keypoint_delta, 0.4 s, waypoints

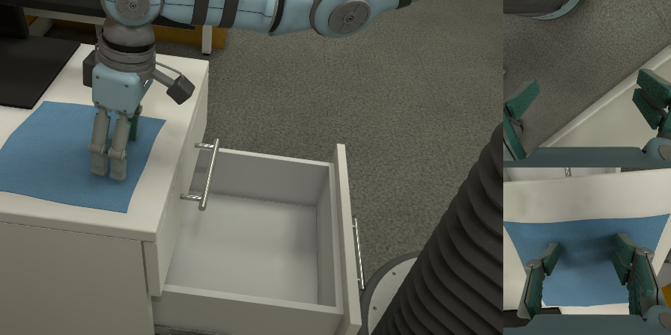R -141 434 479, -14 99 0, -16 -2 -99, 72. L 424 533 36, 0 100 0, 64 0 -77, 120. Camera 774, 7 69 72, 99 -10 0

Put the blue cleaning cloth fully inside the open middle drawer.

R500502499499500482500501522 L500500500
